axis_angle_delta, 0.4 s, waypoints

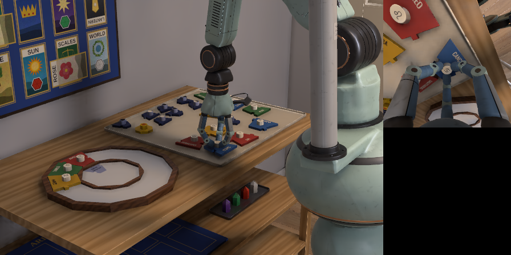R 366 -27 38, 0 0 -100, -40 92 0, 17, tips 0 -17 146, 14 8 145, -14 7 145. Base. Camera -551 1220 707, 58 -72 -37, -78 -63 -1

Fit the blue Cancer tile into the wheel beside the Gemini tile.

position: 1.7 5.6 3.5; rotation: 0.00 0.00 -1.00 12.3; gripper: 0.2; thumb: 0.0 0.7 -0.4; index: -0.8 -0.5 -0.4; middle: 1.0 -0.4 -0.5
base: 0.0 0.0 0.0
